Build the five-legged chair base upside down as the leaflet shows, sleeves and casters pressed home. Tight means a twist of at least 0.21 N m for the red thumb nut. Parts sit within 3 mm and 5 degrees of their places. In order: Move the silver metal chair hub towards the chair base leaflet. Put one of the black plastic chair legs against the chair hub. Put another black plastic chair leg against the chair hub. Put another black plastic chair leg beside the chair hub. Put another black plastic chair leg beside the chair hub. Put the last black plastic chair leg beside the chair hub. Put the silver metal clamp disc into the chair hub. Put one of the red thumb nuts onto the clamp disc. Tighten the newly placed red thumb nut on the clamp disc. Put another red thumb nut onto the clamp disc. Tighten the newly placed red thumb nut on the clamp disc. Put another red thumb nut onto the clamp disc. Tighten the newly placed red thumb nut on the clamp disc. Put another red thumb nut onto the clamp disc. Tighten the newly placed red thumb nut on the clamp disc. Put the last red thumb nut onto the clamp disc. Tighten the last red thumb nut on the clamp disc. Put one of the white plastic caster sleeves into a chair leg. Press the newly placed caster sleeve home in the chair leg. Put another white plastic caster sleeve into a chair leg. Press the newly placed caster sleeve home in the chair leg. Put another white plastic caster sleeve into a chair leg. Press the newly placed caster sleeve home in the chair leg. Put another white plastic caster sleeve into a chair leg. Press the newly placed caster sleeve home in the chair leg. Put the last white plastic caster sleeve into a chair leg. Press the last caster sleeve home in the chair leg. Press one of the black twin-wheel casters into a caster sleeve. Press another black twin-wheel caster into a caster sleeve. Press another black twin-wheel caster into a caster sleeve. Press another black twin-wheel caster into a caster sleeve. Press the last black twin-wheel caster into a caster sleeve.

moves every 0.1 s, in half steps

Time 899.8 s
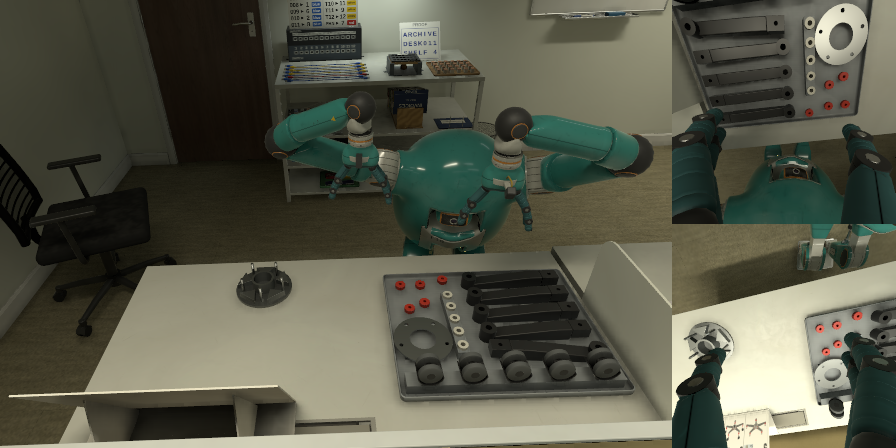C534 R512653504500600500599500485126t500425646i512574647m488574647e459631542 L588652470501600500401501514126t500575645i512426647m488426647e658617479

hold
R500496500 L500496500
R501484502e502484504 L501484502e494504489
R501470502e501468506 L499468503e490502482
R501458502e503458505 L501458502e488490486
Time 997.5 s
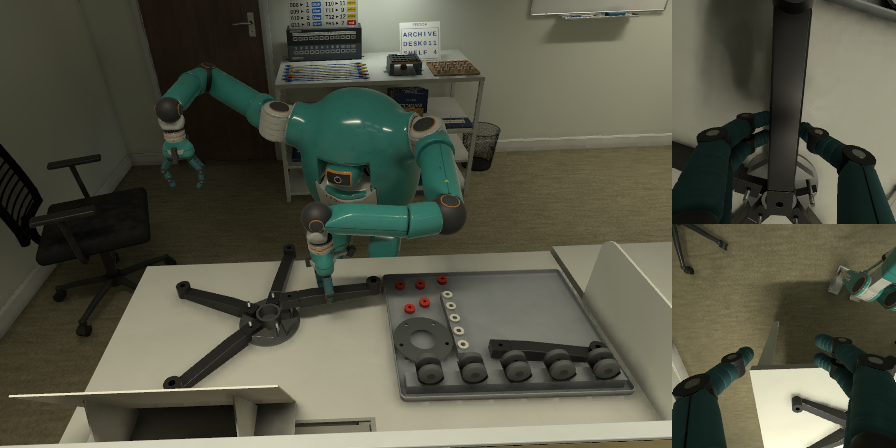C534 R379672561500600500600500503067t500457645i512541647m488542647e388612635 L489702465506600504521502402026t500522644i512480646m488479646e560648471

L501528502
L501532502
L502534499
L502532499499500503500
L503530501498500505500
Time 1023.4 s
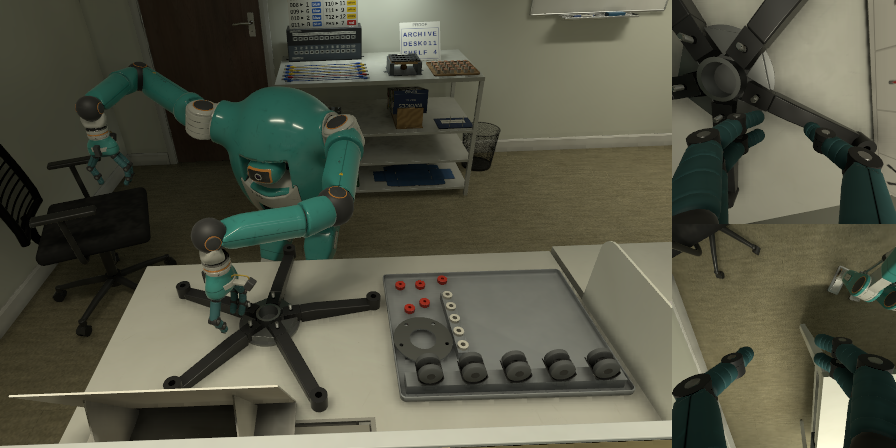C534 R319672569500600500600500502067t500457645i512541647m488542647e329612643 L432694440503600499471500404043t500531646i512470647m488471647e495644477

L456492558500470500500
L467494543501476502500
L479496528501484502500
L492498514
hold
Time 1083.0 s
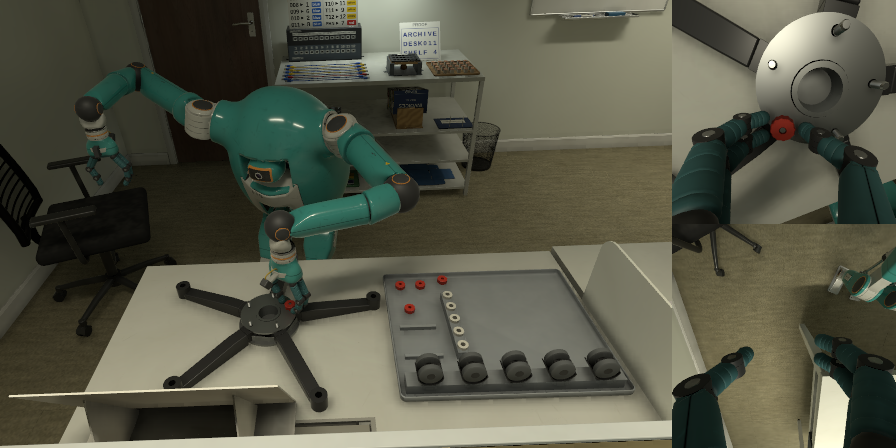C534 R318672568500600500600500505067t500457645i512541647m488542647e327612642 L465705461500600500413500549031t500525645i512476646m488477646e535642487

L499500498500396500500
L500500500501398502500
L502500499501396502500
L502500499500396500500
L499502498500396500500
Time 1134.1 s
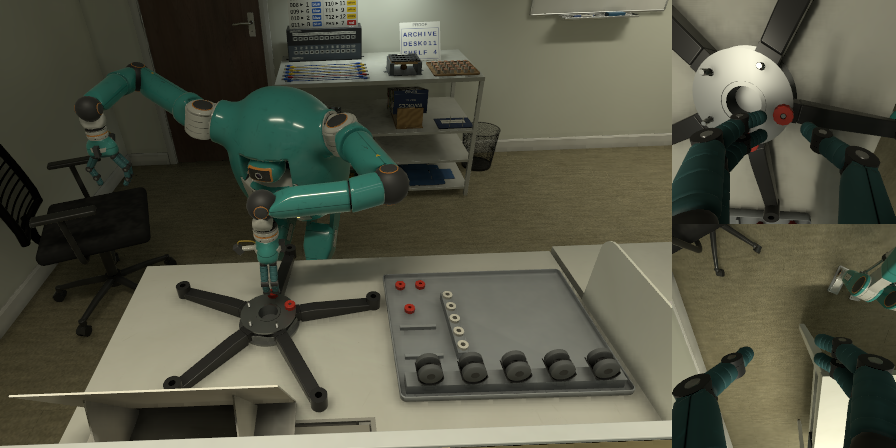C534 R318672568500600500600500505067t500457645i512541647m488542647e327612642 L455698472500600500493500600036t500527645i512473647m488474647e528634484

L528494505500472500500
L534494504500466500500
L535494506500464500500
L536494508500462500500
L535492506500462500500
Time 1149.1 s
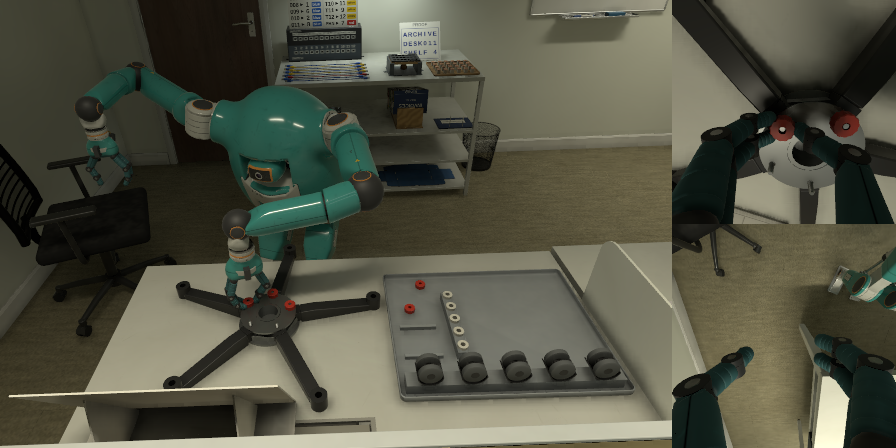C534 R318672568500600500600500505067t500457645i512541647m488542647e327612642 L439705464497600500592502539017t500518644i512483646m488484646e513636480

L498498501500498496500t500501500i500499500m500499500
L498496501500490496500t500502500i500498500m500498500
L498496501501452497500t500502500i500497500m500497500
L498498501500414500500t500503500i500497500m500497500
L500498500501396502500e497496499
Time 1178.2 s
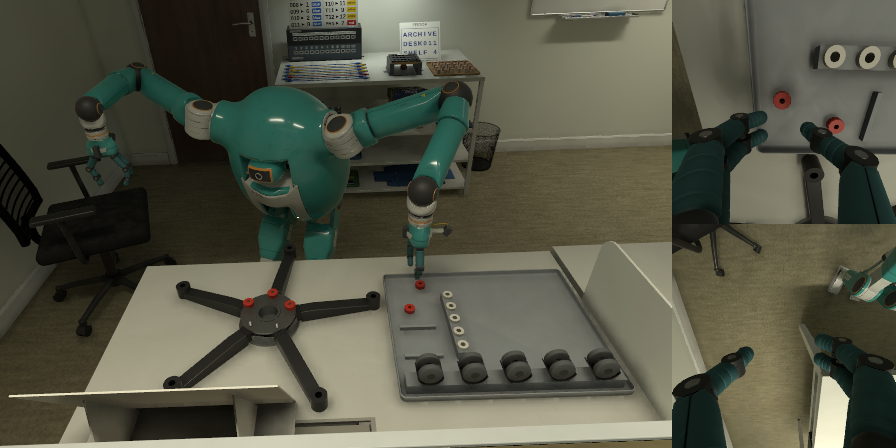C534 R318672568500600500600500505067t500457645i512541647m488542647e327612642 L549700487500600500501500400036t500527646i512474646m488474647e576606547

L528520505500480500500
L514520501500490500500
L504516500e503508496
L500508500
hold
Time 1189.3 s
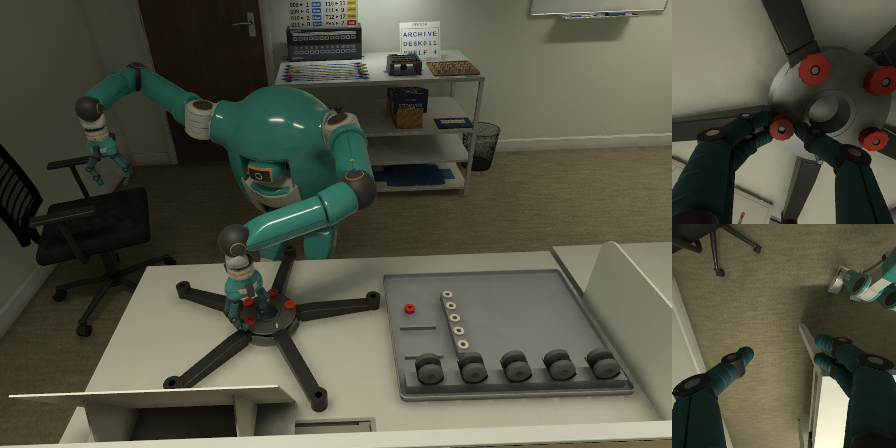C534 R318672568500600500600500505067t500457645i512541647m488542647e327612642 L443705447500600500580500560023t500520645i512479647m488480647e509635479

L497496499501414502500
L500500500500396500500i500499500
L500500500500392500500
L498500501501392502500t500501500m500499500
L498500501501392502500t500502500
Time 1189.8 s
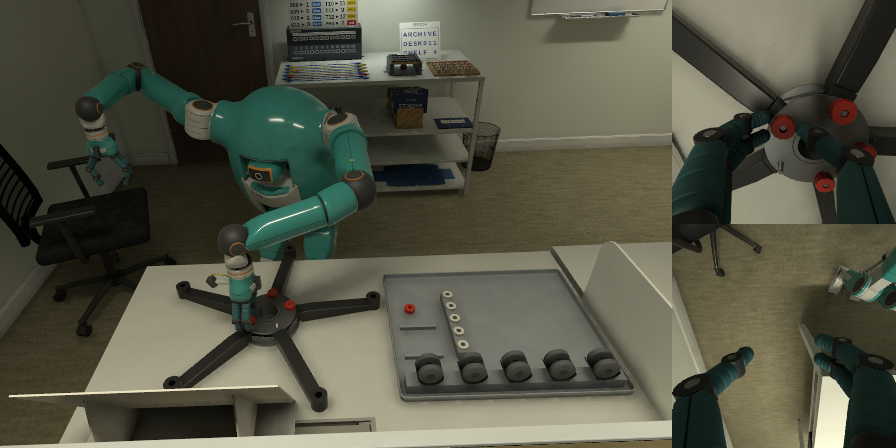C534 R318672568500600500600500505067t500457645i512541647m488542647e327612642 L442704447500600500500500600028t500522645i512477647m488477647e509635479

L500500500500392500500i500499500
L499500498500392500500t500502500e497492499
L499500498500392500500
L499500498500392500500
L500500500500392500500
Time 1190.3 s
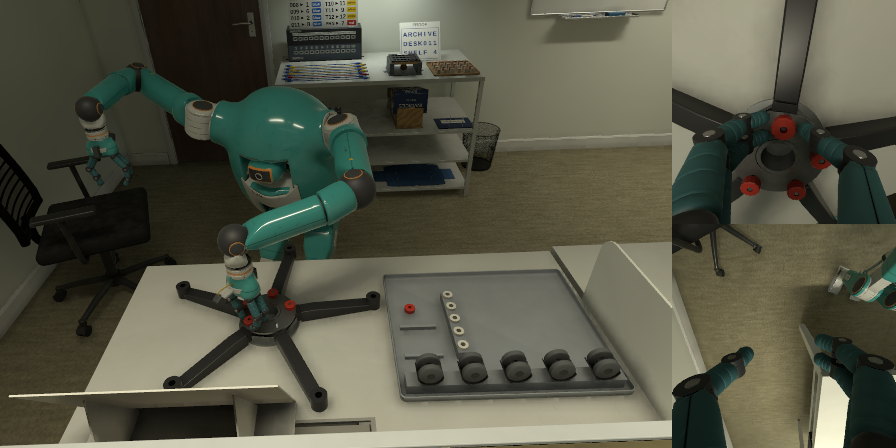C534 R318672568500600500600500505067t500457645i512541647m488542647e327612642 L442704447500600500414500552031t500525645i512476647m488477647e508634479

L500500500501392502500
L500502500501392502500
L499502498500392500500
L499500498500392500500e498494501
L502500499501392502500
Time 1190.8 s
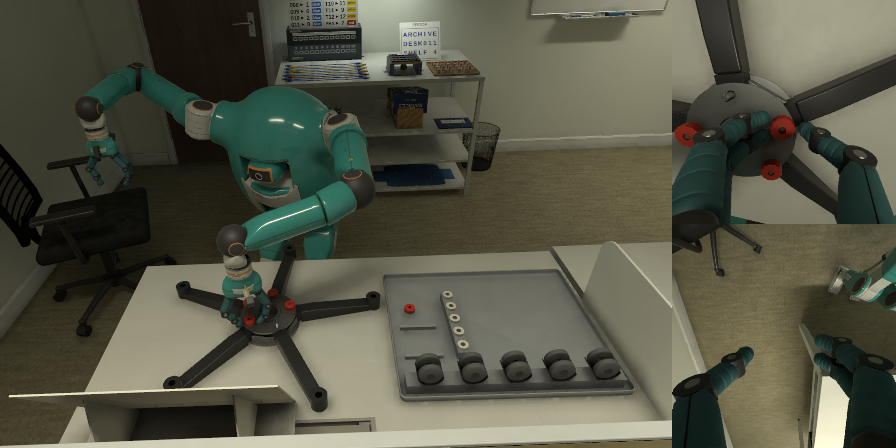C534 R318672568500600500600500505067t500457645i512541647m488542647e327612642 L442705447500600500411500454031t500525645i512476647m488477647e508634479

L502500499501392502500
L502500499500392500500
L500500500500392500500
L500500500500392500500
L500500500501392502500e497494499
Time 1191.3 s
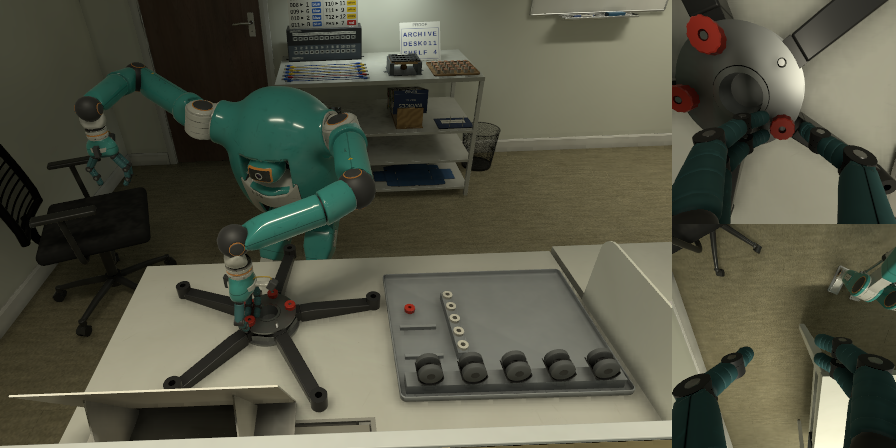C534 R318672568500600500600500505067t500457645i512541647m488542647e327612642 L442705447500600499493499400031t500525645i512476647m488477647e508634479

L502500499501392502500
L503500501501392502500
L501500502500392500500
L501500502500392500500
L500500500501394502500
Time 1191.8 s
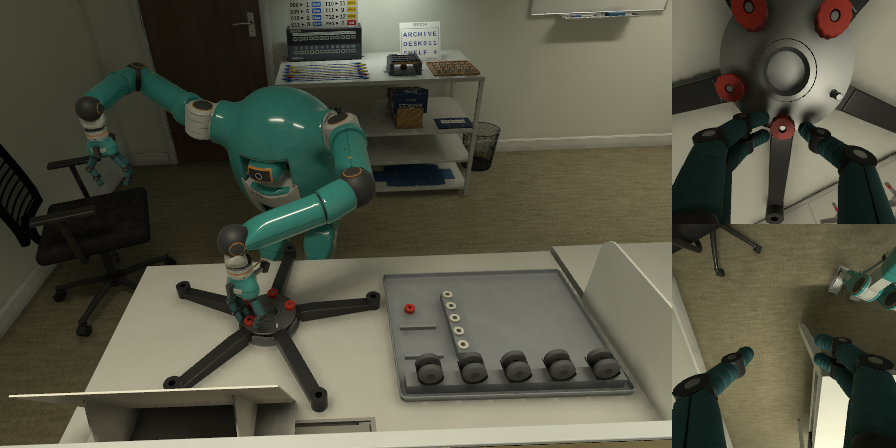C534 R318672568500600500600500505067t500457645i512541647m488542647e327612642 L442704447501600500582499443031t500525645i512476647m488477647e508633479

L500500500501392502500e500492500
L500500500501398502500
L501500502500436500500
hold
L500500500
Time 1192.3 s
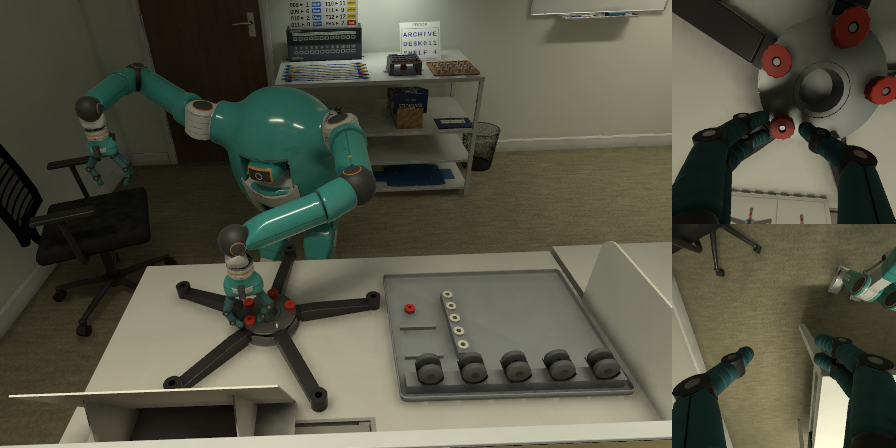C534 R318672568500600500600500505067t500457645i512541647m488542647e327612642 L443705447500600500600500508031t500525645i512476647m488477647e508632479

hold
Lt500496500i500504500m500505500
Li500505500
L498500501t500496500i500505500m500505500
L498500501500502500500t500496500i500505500m500506500
L500500500500504500500t500496500i500505500m500505500
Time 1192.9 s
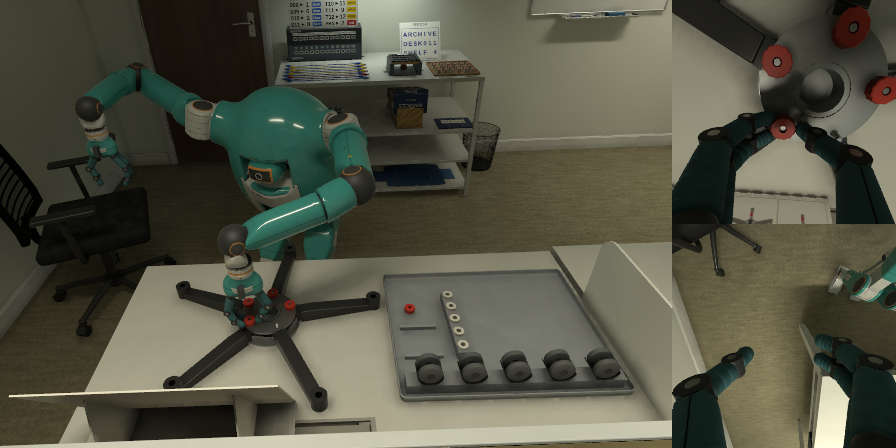C534 R318672568500600500600500505067t500457645i512541647m488542647e327612642 L442705447500600500600500508022t500521645i512481647m488482647e508632479

L500500500500506500500t500501500i500505500m500501500
L500500500500510500500t500490496i500507497m500508497
L500500500500524500500t500480492i500514494m500515494
L500500500500542500500t500472486i500520490m500521490
L500500500500570500500t500474487i500520491
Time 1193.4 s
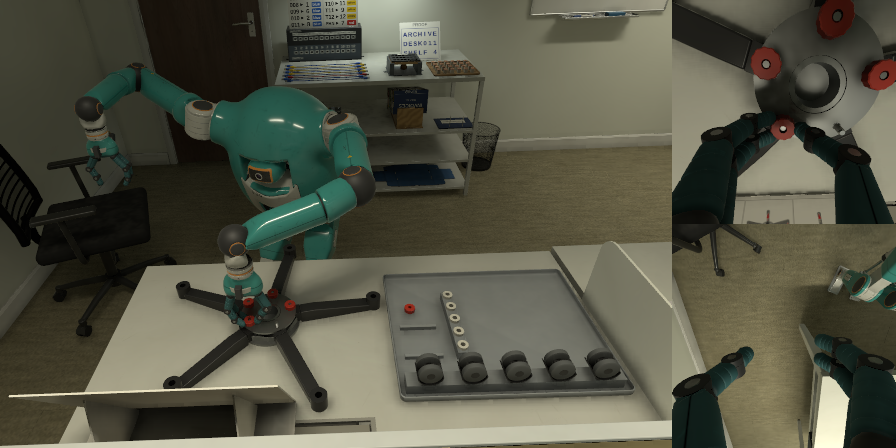C534 R318672568500600500600500505067t500457645i512541647m488542647e327612642 L442705447500600500599500488018t500519645i512483646m488484646e508632479

L499502498500592500500t500474487m500521491
L499502498500602500500
L500504500499604498500i500520492
L500504500499606498500
L498506501499604498500
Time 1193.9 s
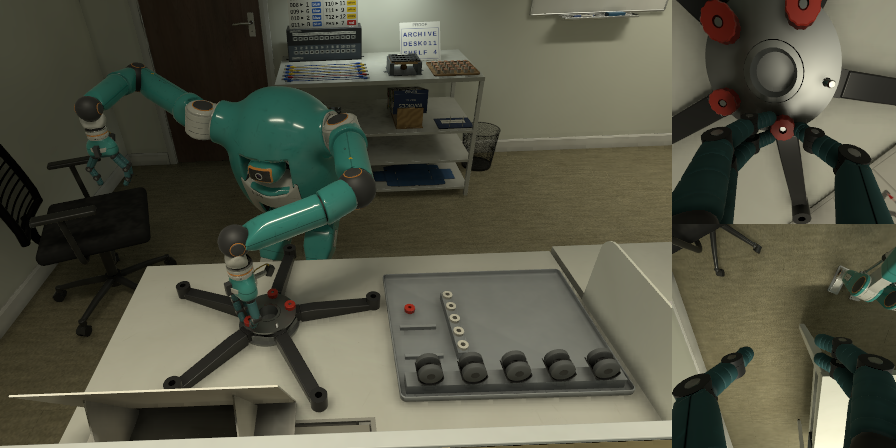C534 R318672568500600500600500505067t500457645i512541647m488542647e327612642 L442705447500600500549500413017t500518645i512484646m488484646e508634479

L498506501499604498500
L498508501499604498500e496498500
L498508501499604498500
L498508501500604500500
L500508500502606499500
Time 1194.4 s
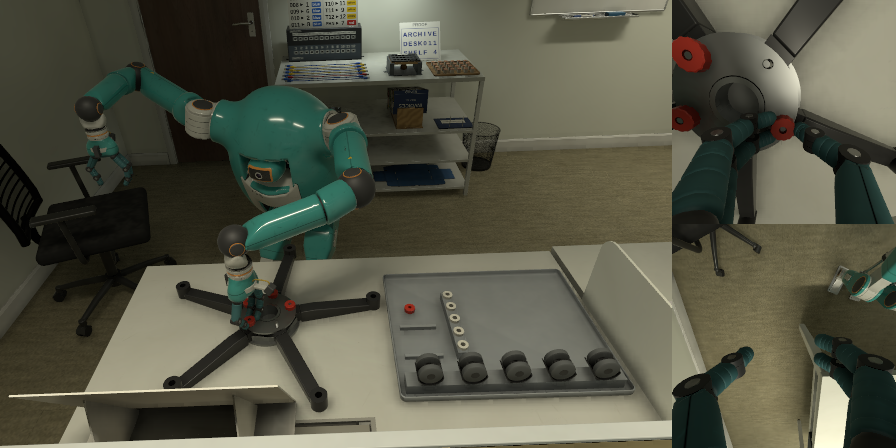C534 R318672568500600500600500505067t500457645i512541647m488542647e327612642 L442705447500600499454499411017t500518645i512484646m488484646e508634479

L498508501499606498500
L498508501499604498500
L501508502500604500500
L501508502500606500500
L501508502499604498500
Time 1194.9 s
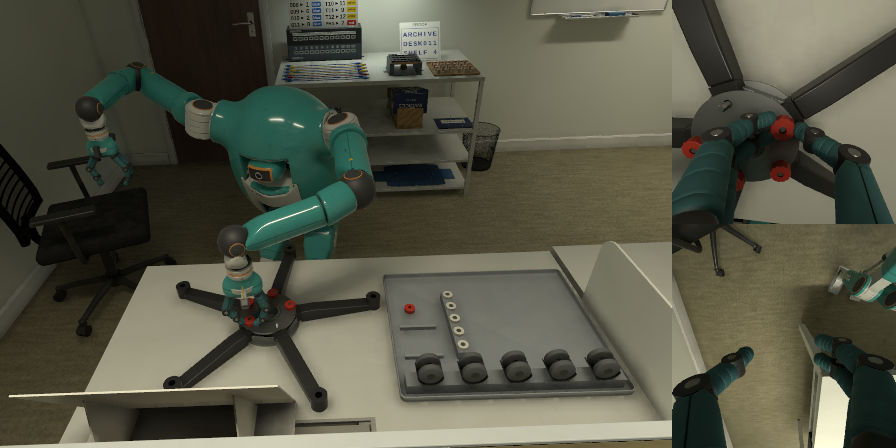C534 R318672568500600500600500505067t500457645i512541647m488542647e327612642 L442705447500600500401500490017t500518645i512484646m488484646e508635479

L501508502499604498500
L500508500500606500500
L500508500500606500500e503498501
L501508502500604500500
L501508502500604500500
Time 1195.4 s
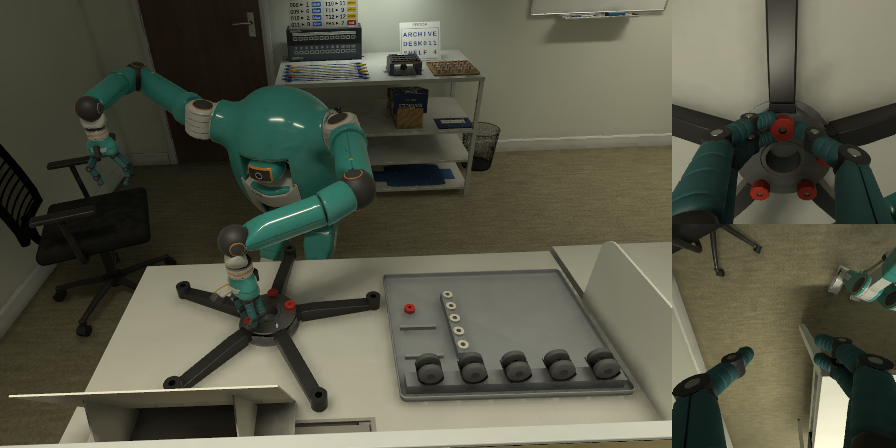C534 R318672568500600500600500505067t500457645i512541647m488542647e327612642 L442705447500600500437500578017t500518645i512484646m488484646e508635479

L502508499500604500500
L502508499499604498500
L502508499499604498500
L502508499502604499500
L502508499502604499500
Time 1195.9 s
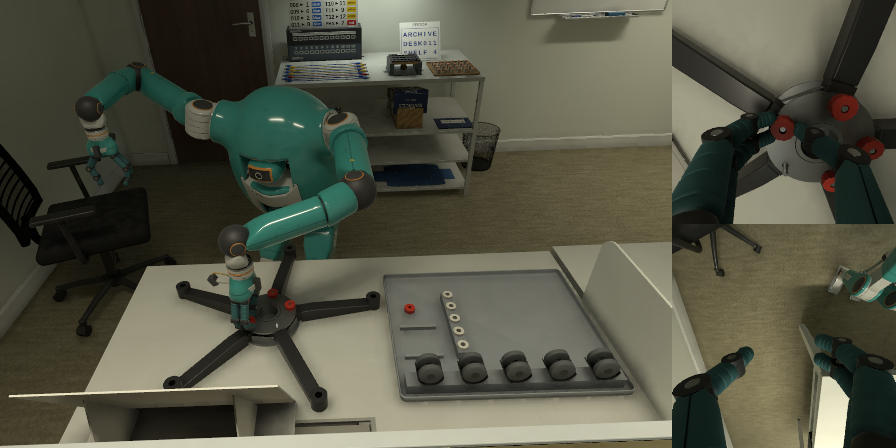C534 R318672568500600500600500505067t500457645i512541647m488542647e327612642 L442705447500600500531500595017t500518645i512484646m488484646e509636480

L502508499499604498500
L502508499499598498500
L501508497500560500500
hold
hold
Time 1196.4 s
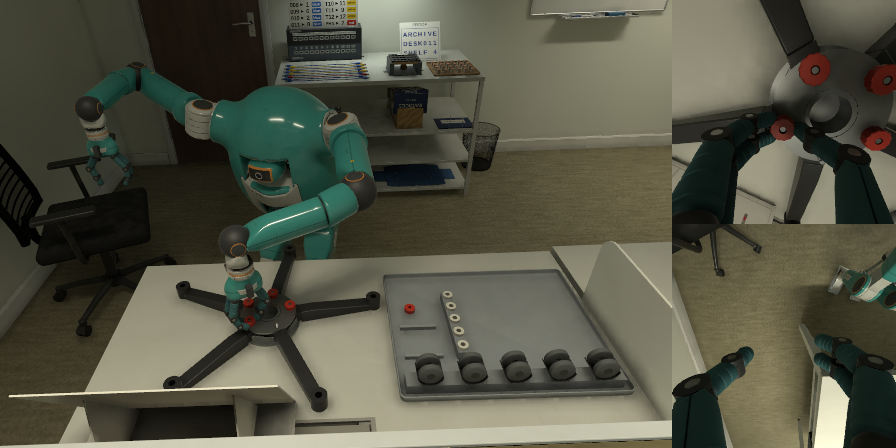C534 R318672568500600500600500505067t500457645i512541647m488542647e327612642 L442705447500600500583500556017t500518645i512484646m488484646e509636480

L500508500502500499500
hold
hold
L500506500500498500500t500480492i500515495m500516494
L499502498500496500500t500493498i500505499m500506499
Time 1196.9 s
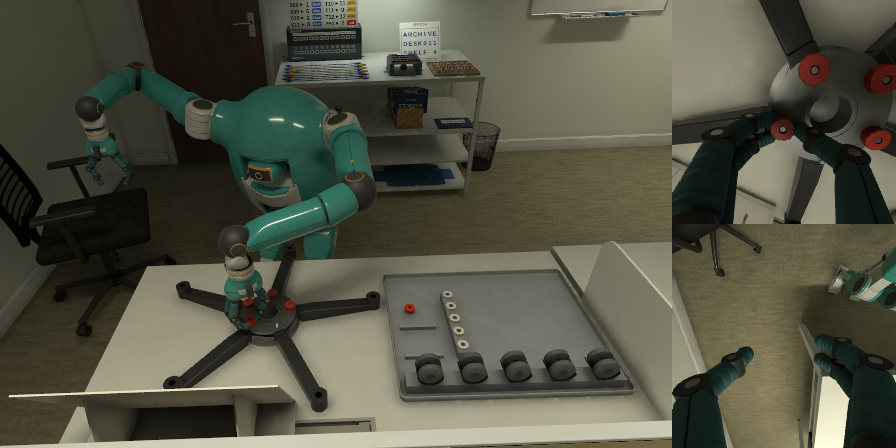C534 R318672568500600500600500505067t500457645i512541647m488542647e327612642 L442705447500600500583500556018t500518645i512483646m488484646e509636480

L499500498t500501500i500499500m500499500
L499498498500490500500t500502500i500498500m500498500
L500498500500454500500t500502499i500497499m500497499e500490500
L498500501500418500500t500503500i500496500m500496500
L498500501501402502500t500503500i500497500
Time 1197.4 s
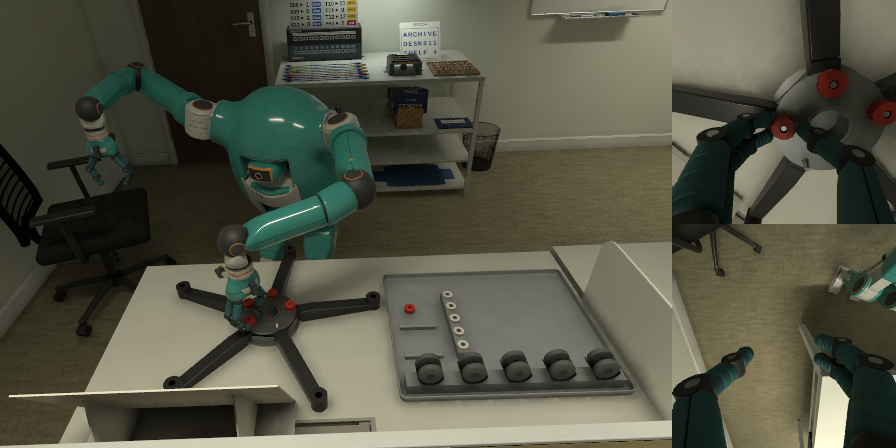C534 R318672568500600500600500505067t500457645i512541647m488542647e327612642 L442705447500600500552500586026t500523645i512480646m488480646e508635479

L498500501501400502500t500502500
L500500500500398500500t500501500i500498500m500497500
L498500501500398500500i500498500m500497500
L498500501500398500500i500498500
L500500500500398500500
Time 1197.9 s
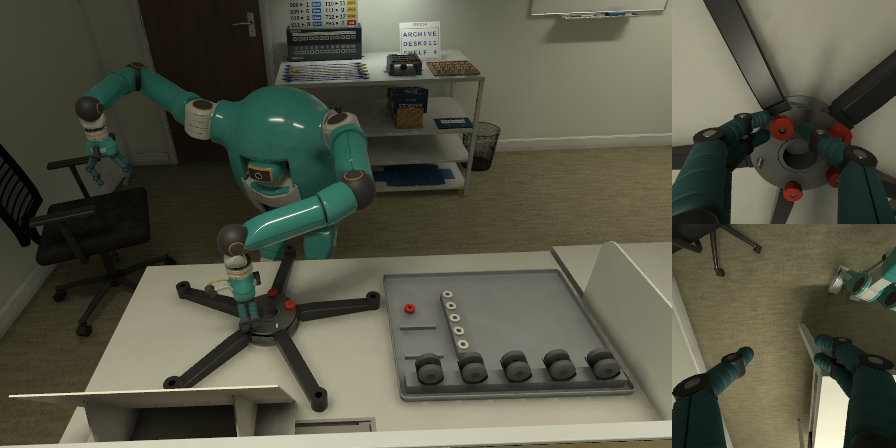C534 R318672568500600500600500505067t500457645i512541647m488542647e327612642 L442705447500600500468500595030t500524645i512477646m488477647e508635479

L499500498501400502500t500501500e500492500
L499500498501400502500
L500500500500398500500
L500500500500398500500
L500500500500400500500
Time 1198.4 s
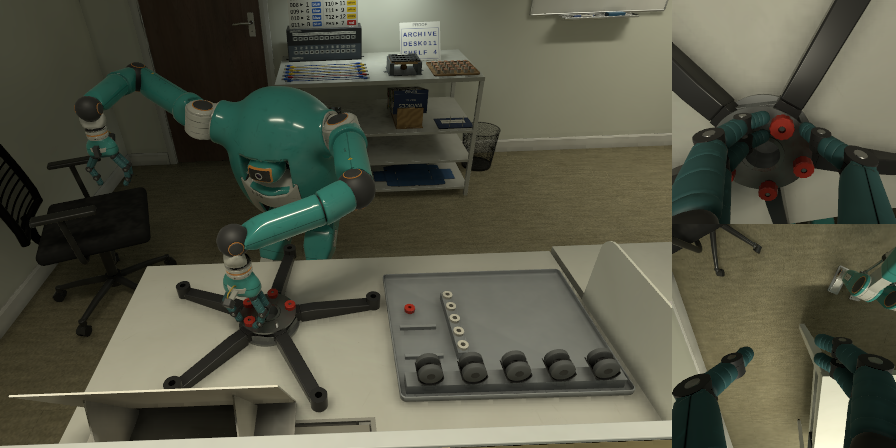C534 R318672568500600500600500505067t500457645i512541647m488542647e327612642 L442705447500600499402500518031t500525645i512477646m488476647e508634479

L501500497500398500500
L501502497501398502500
L500500500501398502500
L500500500500398500500
L500500500500400500500e497492499
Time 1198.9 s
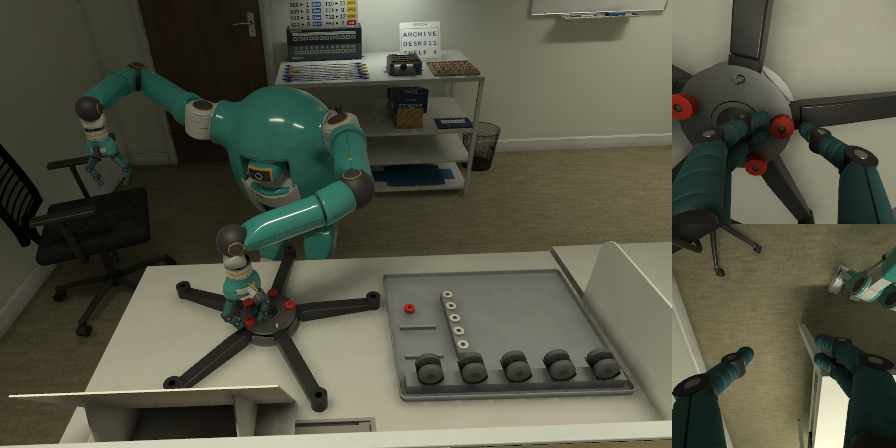C534 R318672568500600500600500505067t500457645i512541647m488542647e327612642 L442705447501600500429500429031t500525645i512477646m488476647e508634479

L502500499501400502500
L502500499501398502500
L502500499500398500500
L500500500502398499500
L500500500501398502500
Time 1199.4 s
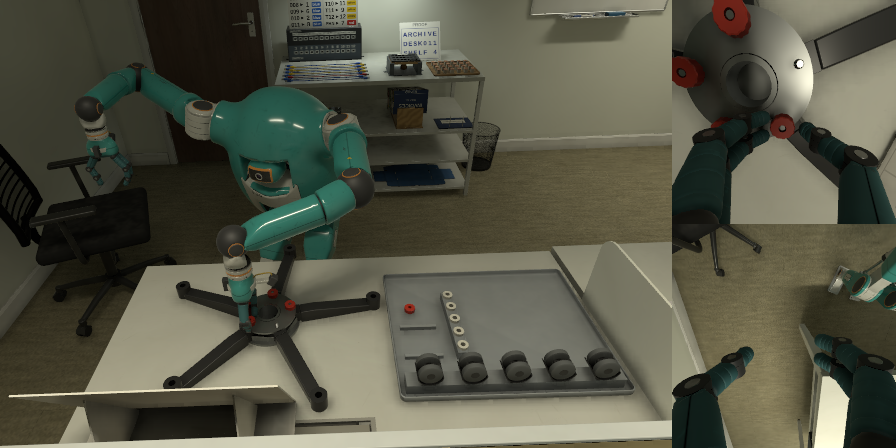C534 R318672568500600500600500505067t500457645i512541647m488542647e327612642 L442705447501600500518500402031t500525645i512477646m488476647e507633479

L501500502501400502500
L503500501500400500500
L502500499500398500500e498490501
L500500500500398500500
L499500503501398502500
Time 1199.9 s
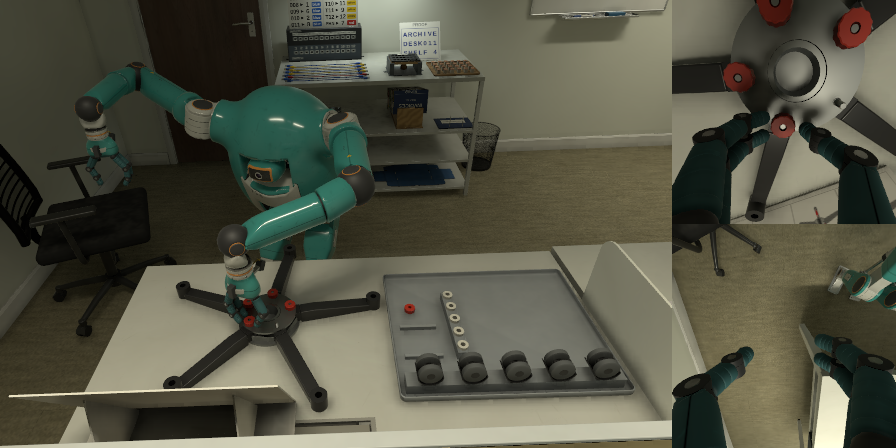C534 R318672568500600500600500505067t500457645i512541647m488542647e327612642 L442705447500600500591500458032t500525645i512477646m488476647e508632479

L501504502501398502500
L502500499501406502500
L501500502500442500500
L501500502500480500500
hold
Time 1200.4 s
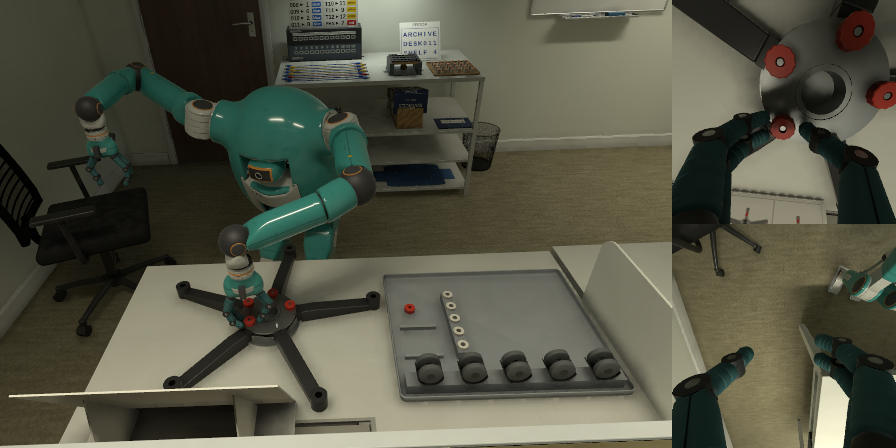C534 R318672568500600500600500505067t500457645i512541647m488542647e327612642 L442705447500600500599500512032t500525645i512477646m488476647e508632480

hold
Lt500497500i500504500m500504500
L498500501500502500500t500496500m500505500
Li500504500m500505500
L498500501500504500500t500496500i500504500m500505500
L500500500500506500500t500496500i500504500m500505500
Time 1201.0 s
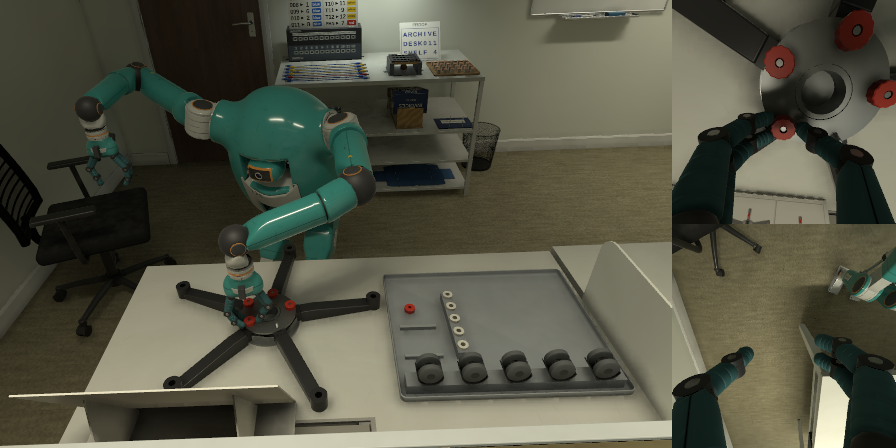C534 R318672568500600500600500505067t500457645i512541647m488542647e327612642 L442705447500600500599500510023t500521645i512481646m488481647e508632480

L500500500500510500500t500501500i500504500m500505500
L500500500500524500500t500500501i500499500m500501500
L500500500500542500500t500490497i500507498m500508497
L500502500499570498500t500479492i500514495m500514494
L500504500499594498500t500480491i500515494m500514494
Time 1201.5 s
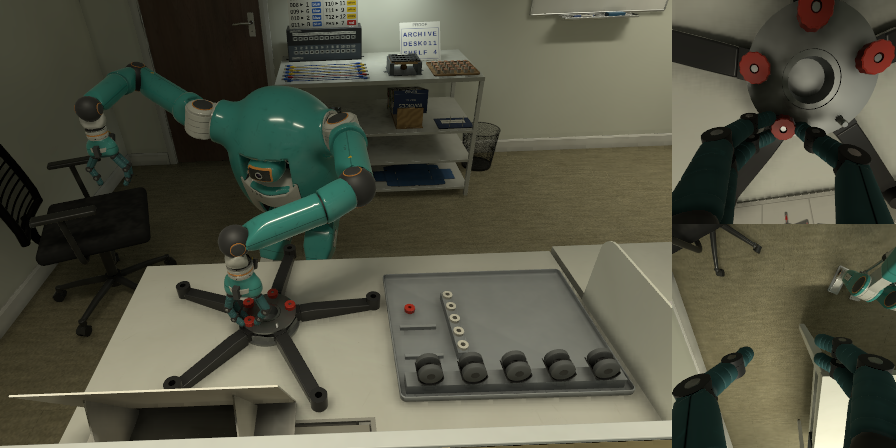C534 R318672568500600500600500505067t500457645i512541647m488542647e327612642 L442705447500600500594500467018t500519645i512484646m488484646e508633479

L499504498500602500500t500480491m500515494
L499504498500604500500i500514495m500516494
L497504499499606498500t500478490i500516494m500518493
L497506499499606498500t500475488i500518493m500520492e495500498
L498508501499604498500t500473487i500520492m500521491
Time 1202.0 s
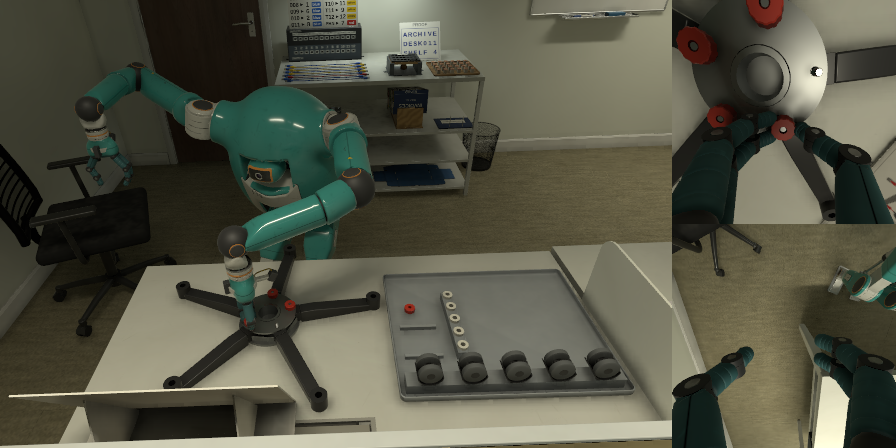C534 R318672568500600500600500505067t500457645i512541647m488542647e327612642 L442705447500600500524500403017t500519645i512484646m488484646e508634479

L498508501499606498500
L498508501500606500500i500519492
L498508501500604500500
L498508501499604498500
L498508501499606498500
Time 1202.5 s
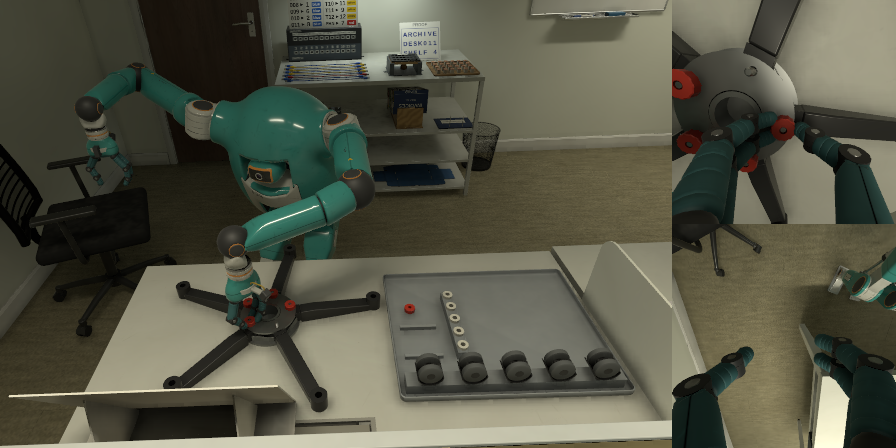C534 R318672568500600500600500505067t500457645i512541647m488542647e327612642 L442705447501600500432500427017t500519645i512484646m488484646e508634479

L498508501500606500500e497502499
L498508501500604500500e500500500
L498508501500606500500
L499508503500606500500
L499508503500604500500
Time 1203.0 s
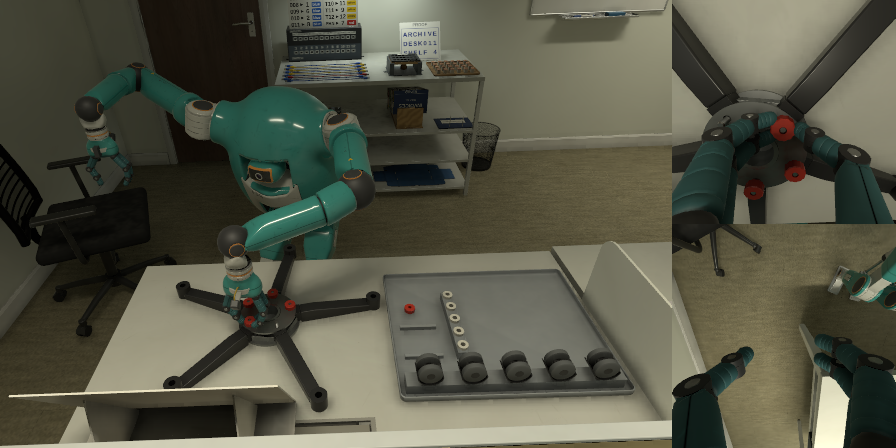C534 R318672568500600500600500505067t500457645i512541647m488542647e327612642 L442705447500600500402500518017t500519645i512484646m488484646e508635479

L499508503499604498500
L499508503500606500500
L499508503500606500500
L501508502500604500500e503498501
L501508502500606500500
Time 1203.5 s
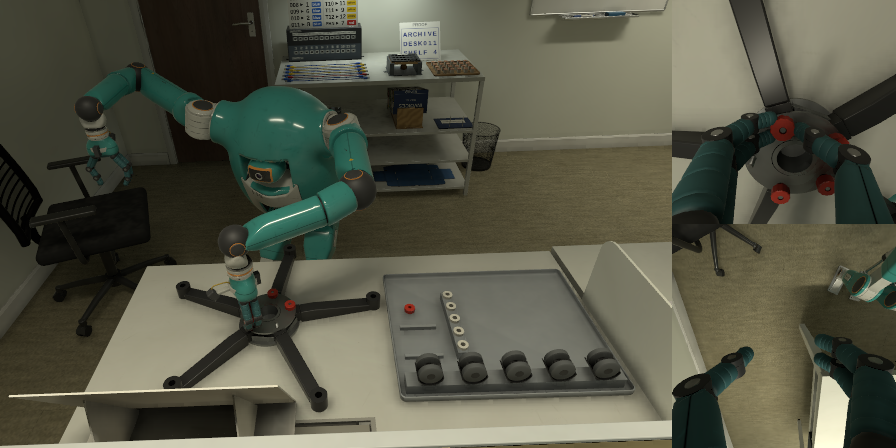C534 R318671568500600500600500505067t500457645i512541647m488542647e327612642 L442705447500600499461500592017t500518645i512484646m488484646e508635479

L501508502500606500500
L501508502500606500500
L500508500499604498500
L500508500501604497500
L502508499502604499500
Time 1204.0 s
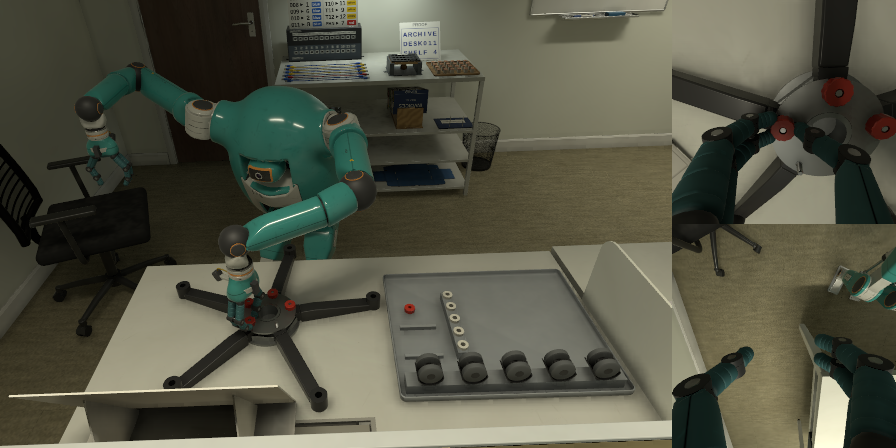C534 R318672568500600500600500505067t500457645i512541647m488542647e327612642 L442705447500600500556500583017t500518645i512485646m488484646e509635479

L502508499500598500500
L500508500500562500500
hold
L500508500
hold
Lt500480491i500514495m500516494
L500506500t500493498i500505499m500506499
L499502498t500501500i500499500m500499500
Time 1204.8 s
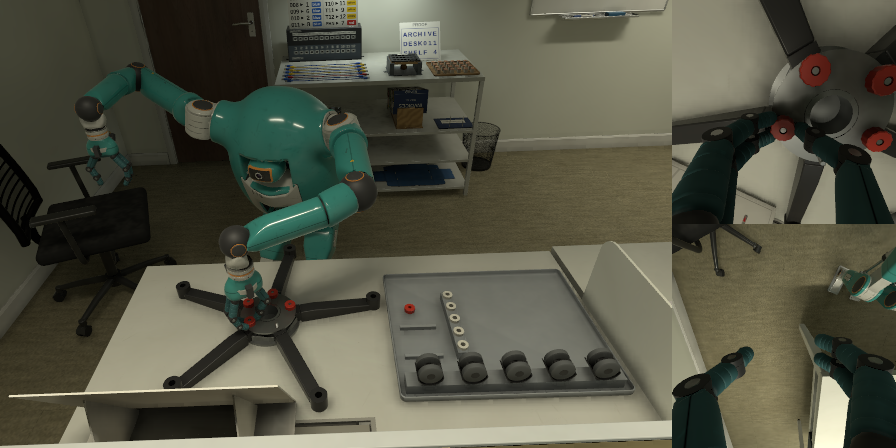C534 R318672568500600500600500505067t500457645i512541647m488542647e327612642 L442705447499600500583501556019t500520645i512484646m488484647e509636479

L499500498501496497500t500502500i500498500m500498500
L500498500499488498500t500502500i500497500m500497500
L500498500500454500500t500503500i500496500m500496500
L500498500501416502500m500496500e500492500
L500500500501400502500i500496500m500496500
